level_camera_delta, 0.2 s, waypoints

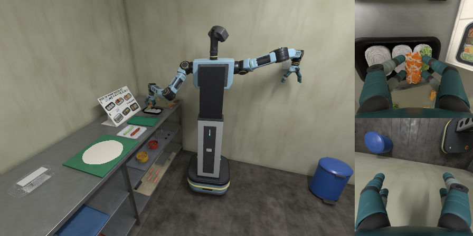R 975 442 1491, 0 100 0, -98 0 21, 112, tips 19 -66 131, 19 66 131, -19 66 131, -19 -66 131. L -325 696 1688, -23 97 9, -90 -25 36, 32, tips 19 23 131, 19 -25 131, -19 -24 131, -19 24 131. Base. Camera 1576, -2 45 89, 100 5 0

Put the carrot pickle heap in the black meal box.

R500500500 L499523501499501500485t500493498i500513497m500513497r500488497 B500500500
